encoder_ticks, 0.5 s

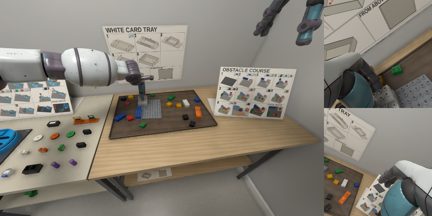R joints 134 63 -55 119 -94 106 -129, 601 -296 467, 0 0 -100, 100 0 0, 119, tips 21 -14 152, 30 130 154, 6 130 155. L joints 134 38 -114 94 61 -58 75, 881 163 63, -1 0 -100, -99 -12 1, 25, tips 23 -33 153, 30 -79 154, 6 -80 154. Torso joints 348. Base. Head 2 41. Camera 245 3 506, 75 2 -66, 3 -100 0
3573,2769,1425,3397,973,3251,581,119,21,-14,152,30,130,154,6,130,155,3575,2484,748,3113,2744,1390,2906,25,23,-33,153,30,-79,154,6,-80,154,348,0,0,2048,2069,2517

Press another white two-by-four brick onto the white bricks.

3573,2769,1425,3397,973,3251,581,119,21,-14,152,30,130,154,6,130,155,3572,2485,748,3115,2740,1390,2909,11,26,-61,145,30,-62,149,6,-72,151,348,0,0,2048,2068,2517
